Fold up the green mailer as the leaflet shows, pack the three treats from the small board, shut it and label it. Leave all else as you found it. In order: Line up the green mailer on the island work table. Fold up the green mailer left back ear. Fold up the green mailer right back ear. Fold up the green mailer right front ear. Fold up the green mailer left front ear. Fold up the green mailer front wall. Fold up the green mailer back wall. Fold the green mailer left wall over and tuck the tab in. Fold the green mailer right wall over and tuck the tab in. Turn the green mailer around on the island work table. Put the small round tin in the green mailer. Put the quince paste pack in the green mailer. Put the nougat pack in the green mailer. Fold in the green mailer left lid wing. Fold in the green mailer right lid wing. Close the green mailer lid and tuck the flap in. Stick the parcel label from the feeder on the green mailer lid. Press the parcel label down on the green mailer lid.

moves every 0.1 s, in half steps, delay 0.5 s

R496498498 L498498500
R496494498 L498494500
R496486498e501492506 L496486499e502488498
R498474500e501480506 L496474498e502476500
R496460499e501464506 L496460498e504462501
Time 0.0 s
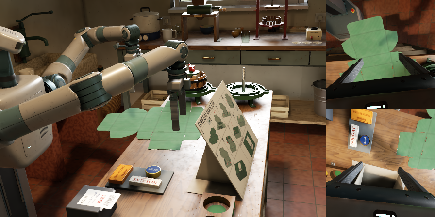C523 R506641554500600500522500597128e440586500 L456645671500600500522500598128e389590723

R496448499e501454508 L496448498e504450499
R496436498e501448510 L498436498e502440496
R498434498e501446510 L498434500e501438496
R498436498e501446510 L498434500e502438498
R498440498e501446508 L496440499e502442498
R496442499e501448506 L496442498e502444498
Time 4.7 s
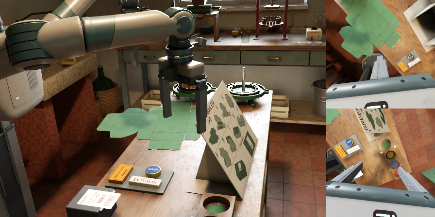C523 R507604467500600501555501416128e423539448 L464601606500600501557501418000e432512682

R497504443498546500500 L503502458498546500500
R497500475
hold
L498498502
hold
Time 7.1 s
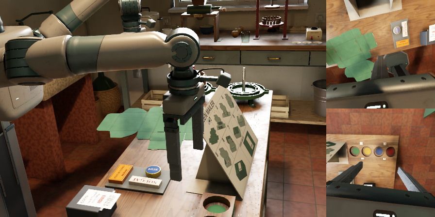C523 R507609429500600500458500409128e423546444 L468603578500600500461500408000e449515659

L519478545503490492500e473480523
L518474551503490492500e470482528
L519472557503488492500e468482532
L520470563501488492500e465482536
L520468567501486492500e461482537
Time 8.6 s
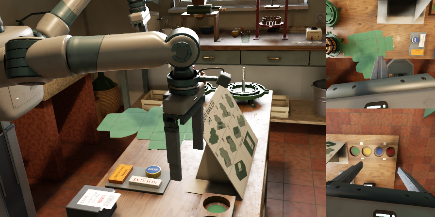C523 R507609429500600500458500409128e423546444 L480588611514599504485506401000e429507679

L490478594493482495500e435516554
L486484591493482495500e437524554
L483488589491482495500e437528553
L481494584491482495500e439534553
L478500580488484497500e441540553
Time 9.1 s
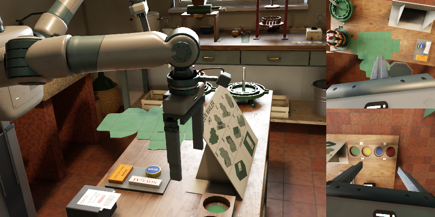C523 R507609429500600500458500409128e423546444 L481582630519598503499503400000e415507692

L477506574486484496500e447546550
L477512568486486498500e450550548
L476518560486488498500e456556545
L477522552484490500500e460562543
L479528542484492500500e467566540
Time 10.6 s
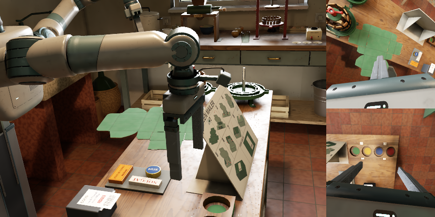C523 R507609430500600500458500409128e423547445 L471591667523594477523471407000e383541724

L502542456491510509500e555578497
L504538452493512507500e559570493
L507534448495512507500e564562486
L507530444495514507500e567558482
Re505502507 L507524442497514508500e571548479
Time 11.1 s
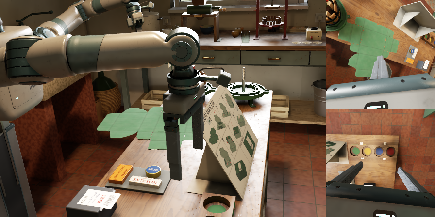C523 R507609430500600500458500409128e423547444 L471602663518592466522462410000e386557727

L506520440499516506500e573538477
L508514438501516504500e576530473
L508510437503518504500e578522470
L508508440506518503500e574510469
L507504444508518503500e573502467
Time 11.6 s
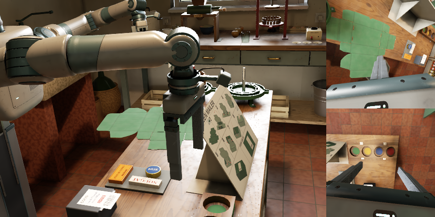C523 R507609430500600500458500409128e423546444 L473610653509591460516459410000e397570726

L507500446510518501500e571498465
L506496450510516501500e569492464
L506494452512516502500e567490462
L506492456512514500500e563482464
Re507504509 L507490461512514500500e557476463
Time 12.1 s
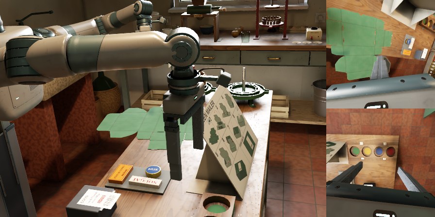C523 R507609430500600500458500409128e423546444 L475613641501592461507461408000e410576721

L506488465514514498500e553470462
L506486469514514498500e551470462
L505484472515512496500e545468465
L505484476515510496500e538466469
L503484480515510496500e534464470
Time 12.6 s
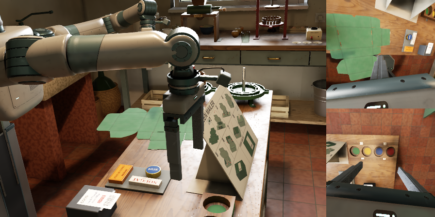C523 R507609430500600500458500409128e423546444 L476613631496595469496469405000e424574713

L504484482515508496500e537464464
L504482484515508496500e532466468
L503484488515506496500e528468471
L503484490514506498500e523466475
L503484492512506498500e521466474
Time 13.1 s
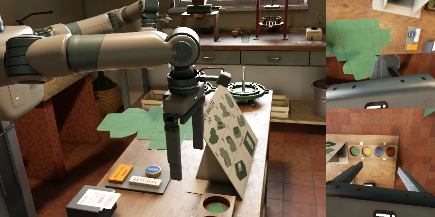C523 R507609430500600500458500409128e423546444 L478610625495598479487479403000e433567707

L503484494510504497500e519468474
L503484494511504495500e517470476
L502486496511504495500e515476480
L500486498508504497500e512478481
L500488498506502497500e510482485
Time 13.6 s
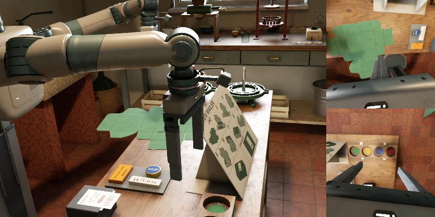C523 R507609430500600500458500409128e423546444 L479607622497599490482489402000e438560701

L500490500506500499500e510484485
L500492500504500499500e510490487
L498494500504502499500e507490489
hold
hold
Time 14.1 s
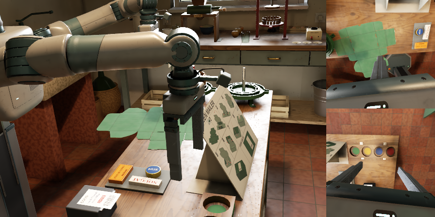C523 R507609429500600500458500409128e423546444 L480605621499600497478497402000e441554697

hold
L498498500
hold
hold
hold
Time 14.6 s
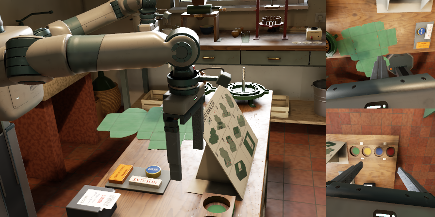C523 R507609430500600500458500409128e423546444 L481604621500600500478500403000e442551696

hold
L496496499
L494496499
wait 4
B500503500
B500511502
B501522503
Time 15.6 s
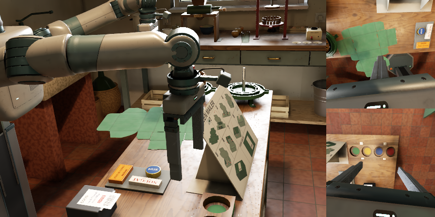C523 R507609430500600500458500409128e423546444 L480603621500600500478500403000e442551696

B501533505
B501543506
B501551508
B502558509
L498498500 B502563510
B502568510
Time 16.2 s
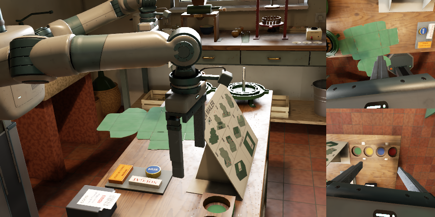C523 R509610435500600501458501409128e424546449 L481603626500600501478501402000e442551700

B502570510
B502571510
B501571511
B501569511
B501565510
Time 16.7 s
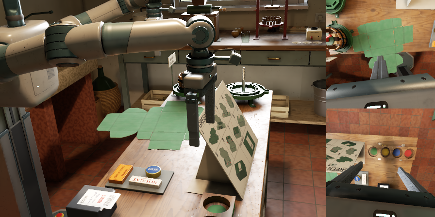C523 R521609469500600500461500408128e434546477 L487603660500600500481500402000e445551729

B502559509
B502552508
B502543506
B501534505
B501524504
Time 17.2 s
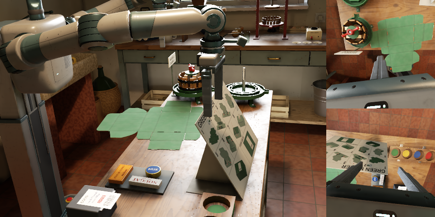C523 R533609512500600500465500406128e446546517 L492603702500600500485500401000e447551769

B500514502
hold
hold
hold
hold
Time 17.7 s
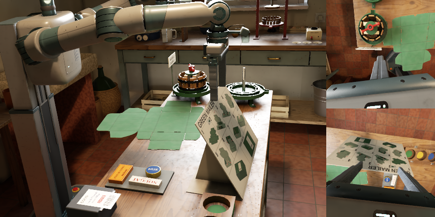C523 R540609540500600500467500406128e454546544 L494604728500600500487500401000e449551796

hold
hold
hold
hold
hold
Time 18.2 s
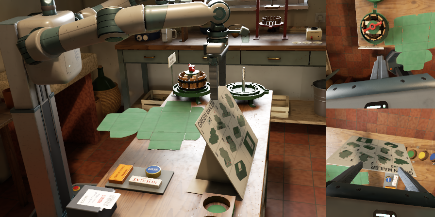C523 R540609541500600500467500406128e454546548 L494603729500600500487500401000e448551800

R479502522500500500460 L499506474
R460504547500500500460 L502514450
R436508579500500500460 L505524416
R418510594500500500460 L505530394
R405514611502500500460 L506536376e578492413
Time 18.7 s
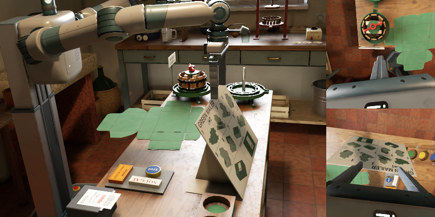C523 R540609542500600500467500405128e455546548 L494603730500600500487500401000e448551800

R398514624502500500460 L509540364
R394520634506498499460 L510546358
R394528638512496498484e471486474 L510552358498500500500
R402550635521492497500 L507566364496502499500
R415572630525492497500 L506582374494502499500e561536403
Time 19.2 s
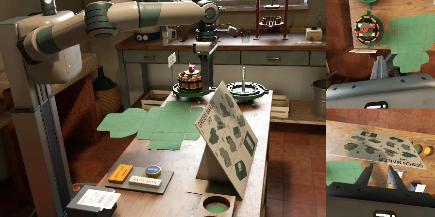C523 R530611555500600499467499405043e447541540 L495608716500600500487500401000e456551793

R432600622527490495500 L504602390494502499500e551550416
R447618616529490496500 L504618408494502499500e544564425
R456630611529488496500 L504630422494502499500e536576436
R460636608529488496500 L503634428494504499500e532586438
R460638606527488493500e526564503 L501636432494502499500e526588439
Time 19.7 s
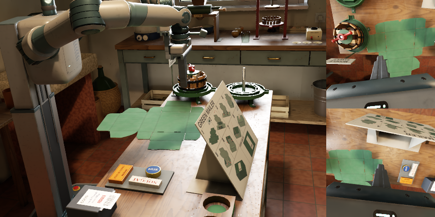C523 R510618582503600505470506405000e438536532 L498619688500600500487500401000e472551771

R460636606527490493500e533598510 L501636432494502499500e522590438
R463640598525490493500e534608516 L500640439494502499500e515592443
R469648589523492495500e534624518 L500644450e511592445
R478640564517494496500e531606524 L500632466496502499500
R485620540 L499610480
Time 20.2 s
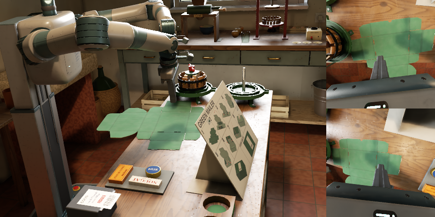C523 R500643605505597524478525406000e441549529 L499644668499600497485497401000e481564755

R494582519 L499574494
R495544509
L498512502
hold
hold
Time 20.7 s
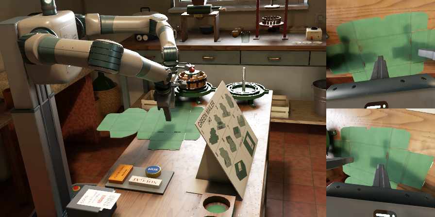C523 R494672623506592539485540409000e448569533 L499673657498600494484494401000e485582743

hold
hold
hold
L500498502
R500498500 L499498504
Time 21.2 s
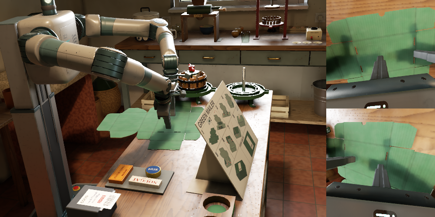C523 R493681624506591540485541410000e450576535 L499680656499600493484493402000e484588741

hold
hold
R498498502
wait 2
R498510502 L500510502
R500522502 L500522502
R500526502 L500528502
R500518502 L500524502
R498508502 L498516502
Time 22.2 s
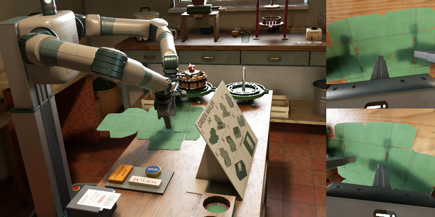C523 R494681624506591540485541410000e450576535 L499680657499600493484493402000e484588741

R496502499 L496506499
R495500491 L495500489
R493500479 L495500479
R491502463 L493500461
R491502446 L491500446
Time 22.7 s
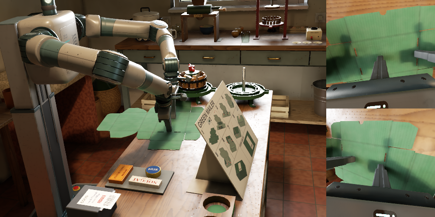C523 R494684624506591540485541410000e450579536 L500685657499600493484493402000e484591741

R488502436e467500462 L488500436
R486502432e467498462 L486500434
R484502435500504500500 L486500436500504500500e506504438
R481502443500508500500 L487500442500508500500
R476502453498512500500 L490500448498512500500
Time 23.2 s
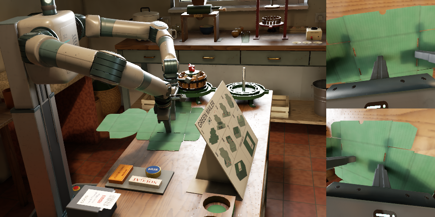C523 R493684621506591540485541410000e449579534 L499685653499600493484493402000e484591738

R473502462498516500500 L491500459498516500500
R473502472498516500500 L492500471498516500500
R476502483498514502500 L494500481498514500500
L497500490
L498500498500504500500
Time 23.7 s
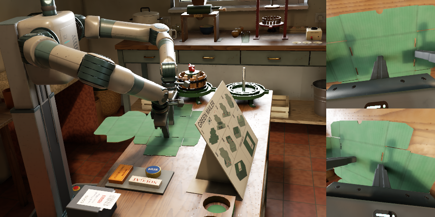C523 R491684608508591541483542411000e441578525 L497685640499600494481494402000e486592726

hold
hold
hold
R496486501 L498484502
R492470501498500500500 L496470501498500500500
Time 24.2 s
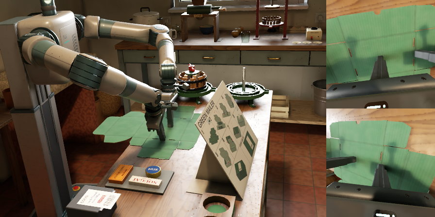C523 R487684603512591540475541412000e435577520 L495685635498600494473493404000e486593720

R471460502490500503500 L481466508492500501500
R443460501479500505500e502474500 L460472517483500504500
R405466486465500510500e502474502 L432478528473500507500
R377470466454500512500e505468507 L409478537465500510500
R367484439448500516500e500484500 L394480539460500511500
R373502421448500514500e498502498 L392484539462500513500
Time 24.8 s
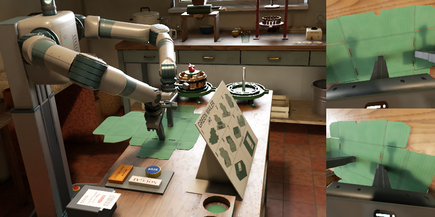C523 R486683603511591539475541412000e435576519 L495684635498600494472493404000e486592720

R404532431462500511500e497530496 L416506530472500511500
R441554454e500540500 L447528518e480532548
R474558479 L475542507e488534515
R491548495 L492542503
R498528502 L496530501
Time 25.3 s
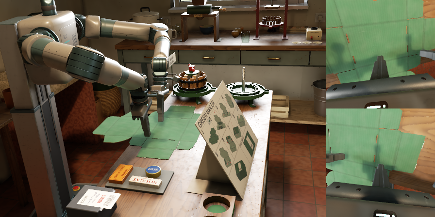C523 R468676599505598517473517405000e434569519 L482679640494597476473475407000e484594739

R498514504
hold
hold
R500504518500508500500 L498508502
R502504531500514500500 L498510502
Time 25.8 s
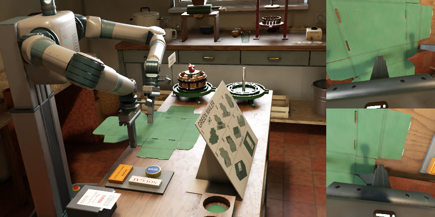C523 R455685589500600500472500404000e433576518 L471683644489593464474463411000e479601750

R502502532502514500500
R501502526502508502500
R500496514506504515500
R501490510511500528500
R500484512519500539500
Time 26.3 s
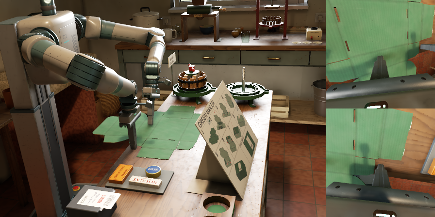C523 R455686589500600500472500404000e434577519 L471685644490593464474462411000e479602750

R502476514527498540500
R506470517537490529500e478500481
R508464519545482514500e462502467
R510460530547480496500
R513458542546484486500
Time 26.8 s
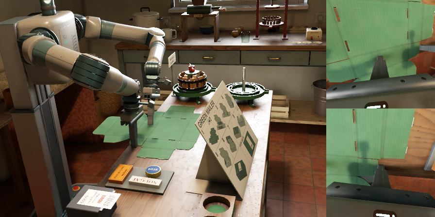C523 R455686592493600501466498406000e437577522 L471685644490593464474463411000e479602750

R519460561541494481500
R522468577533502480500
R523486588525510479500
R522498583517516478500
R520514577509516477500
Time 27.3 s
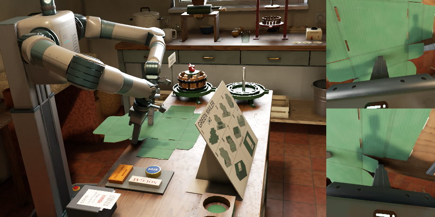C523 R456681594473594522473514405000e432577518 L471685644490593464474463411000e479602751

R517526571503514474500
R515538560499514474500
R512542550497512473500e523538523
R506538533497510477500e516538520
R503526521496508483500
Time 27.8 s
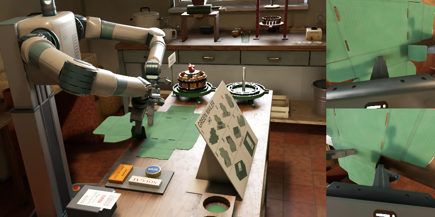C523 R460675608487590542476538411000e428580514 L471685644490593464475463411000e479602751

R502492516
R505460525
R512440550e535476527
R518438565e553470545 L498506502
R515460560 L499490510
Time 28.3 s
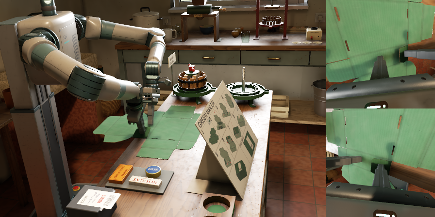C523 R464683620507591542475542413000e433586519 L471685644490593464474463411000e479602751

R509486539498500500500 L504470529502500498500
R503512523 L517456571513500496500
R502524514496500501500 L528448610523500493500
R500532512494500501500 L537460642531500492500
R503532510494500501500 L541476656535500490500
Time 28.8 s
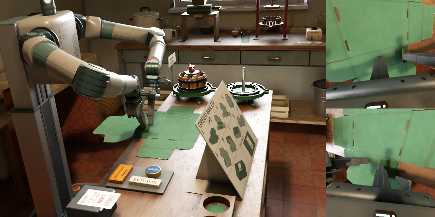C523 R465676627512591540475542413000e438585523 L471685644490593464474463411000e479602751

R501530510 L542492663537500491500
R499524506496500499500 L541504654537500491500e481458554
R500514502498500500500 L532524617533500492500e491480527
L519542575525500493500e500500498
R498500500 L508540535517500496500
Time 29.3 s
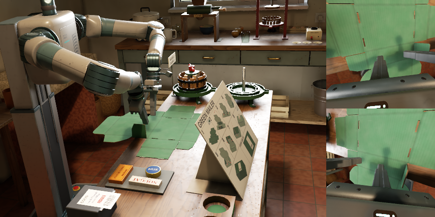C523 R467677632511591539474541412000e443586529 L474678656492595471474470408000e478593759

hold
L499508504
hold
hold
hold
